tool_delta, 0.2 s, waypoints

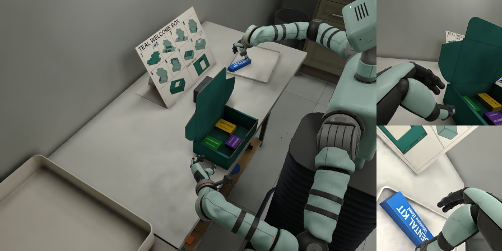R 257 943 1343, 23 96 17, -59 0 81, 70, tips 13 -2 104, 18 81 105, 3 81 105. L 62 895 656, 42 46 78, 81 18 -55, 31, tips 13 -17 105, 17 -61 105, 3 -61 105. Base. Camera 1860, 0 73 68, 100 0 0

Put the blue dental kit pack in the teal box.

R503500509500500500490t500506500i500495500m501495500 L500500500t500500500i500500500m500500500 B501500500
